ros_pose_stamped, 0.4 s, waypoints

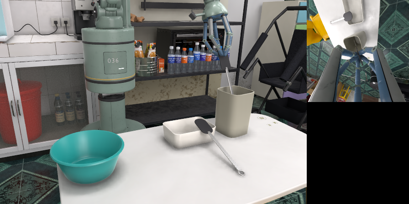R 649 292 827, 33 9 -94, -44 90 -6, 4, tips 0 -6 187, 10 -3 190, 7 9 190, -4 6 191, 0 0 187. Camera 1454 -336 972, -87 37 -33, 39 92 1
pose: {position: {x: 0.6485, y: 0.2916, z: 0.8270}, orientation: {x: -0.226, y: 0.958, z: 0.007, w: 0.175}}
gripper: {position: 0.0040}
thumb: {thumb_x: 0.0000, thumb_y: -0.0062, thumb_z: 0.1869}
index: {index_x: 0.0104, index_y: -0.0034, index_z: 0.1896}
middle: {middle_x: 0.0066, middle_y: 0.0091, middle_z: 0.1898}
ring: {ring_x: -0.0042, ring_y: 0.0058, ring_z: 0.1914}
little: {little_x: 0.0001, little_y: 0.0000, little_z: 0.1870}

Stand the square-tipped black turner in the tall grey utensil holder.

pose: {position: {x: 0.6583, y: 0.2932, z: 0.7684}, orientation: {x: -0.225, y: 0.956, z: 0.009, w: 0.185}}
gripper: {position: 0.0697}
thumb: {thumb_x: 0.0000, thumb_y: 0.0266, thumb_z: 0.1661}
index: {index_x: -0.0429, index_y: 0.0137, index_z: 0.1502}
middle: {middle_x: -0.0255, middle_y: -0.0356, middle_z: 0.1514}
ring: {ring_x: 0.0307, ring_y: -0.0421, ring_z: 0.1474}
little: {little_x: 0.0481, little_y: 0.0150, little_z: 0.1500}
